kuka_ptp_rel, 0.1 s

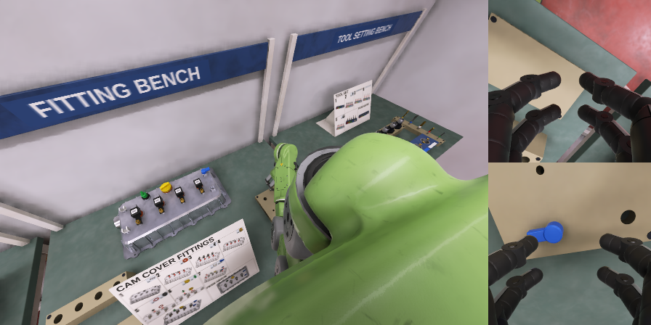R joints 45 -28 64 65 135 124 18, 333 -458 70, 0 -4 -100, 28 96 -4, 57, tips 19 -37 146, 18 36 146, -18 36 147, -18 -36 147. L joints 76 -51 90 72 56 -143 -85, 152 490 167, 0 0 -100, -41 91 0, 16, tips 18 16 147, 18 -16 147, -18 -16 147, -18 17 147. Torso joints 848. Base. Head -38 52. Camera 91 -46 814, 49 -38 -78, -61 -79 0

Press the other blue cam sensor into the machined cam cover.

R: PTP_REL {A1 2.24, A2 0.83, A3 -0.01, A4 -1.58, A5 0.56, A6 0.15, A7 -4.12}
R: GRIP(57.5)
L: GRIP(16.7)
